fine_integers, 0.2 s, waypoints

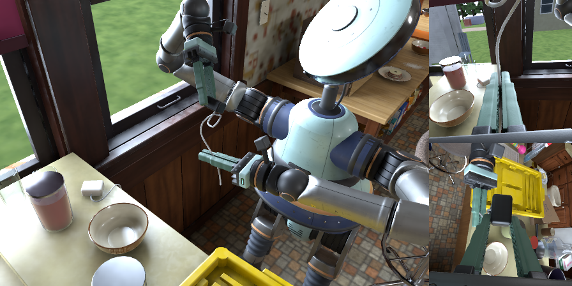R 346 -160 366, 45 60 -66, 82 1 57, 29. L 373 -142 232, 12 -98 -12, -99 -12 0, 3. Camera 877 298 792, -61 -50 -61, -65 76 3
34591,-16039,36559,-17828,-22127,-12805,2894,37322,-14234,23233,13940,-12345,12365,337

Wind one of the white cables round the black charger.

34585,-16041,36573,-17825,-22122,-12812,0,36722,-14599,21129,13943,-12363,12373,625
